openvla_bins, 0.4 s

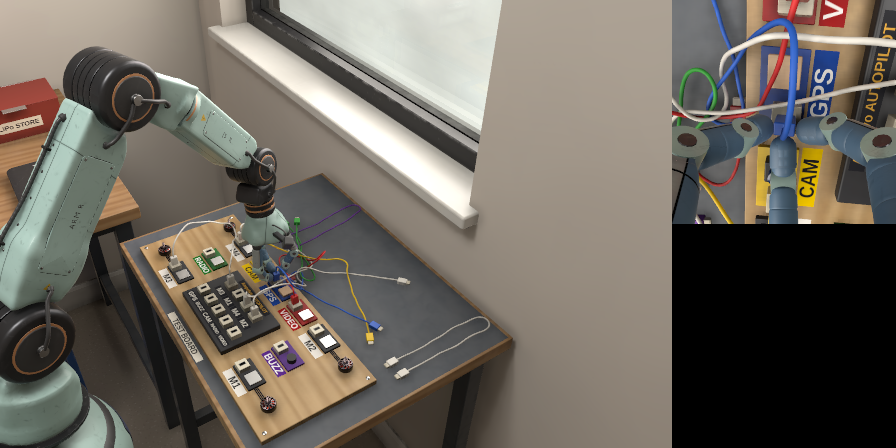R -132 99 1324, 11 84 54, -99 16 -4, 9, tips 0 -17 146, 14 10 144, -3 1 141. Base. Camera 934, 0 -79 -61

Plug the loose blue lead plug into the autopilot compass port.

129 102 108 129 131 133 31 128 128 128 130 128 129 119 133 132 128 128 128
